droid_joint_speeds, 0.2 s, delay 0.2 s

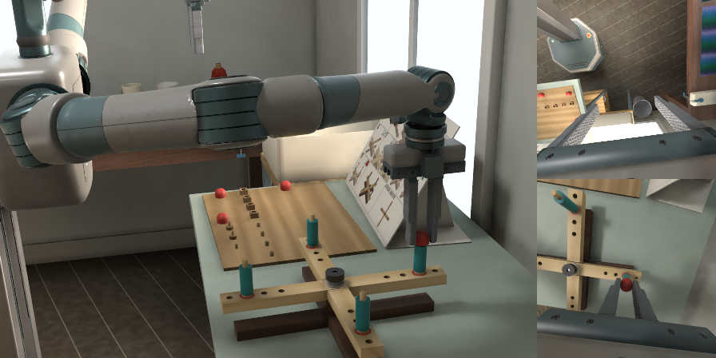R joints 106 46 -110 68 -76 87 -71, 713 -442 148, 0 0 -100, 100 1 0, 26. L joints 2 118 13 103 121 -97 18, 424 541 345, 0 0 -100, 0 100 0, 128. Torso joints 624. Base. Camera 267 -1494 673, 16 93 -34, 98 -18 -4

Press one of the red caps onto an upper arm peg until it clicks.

[0.00, 0.00, 0.00, -0.01, 0.00, 0.00, 0.00, 0.65, 0.00, 0.00, 0.00, 0.00, 0.00, 0.00, 0.00, 0.00, 0.000, 0.000, 0.000, 0.00]
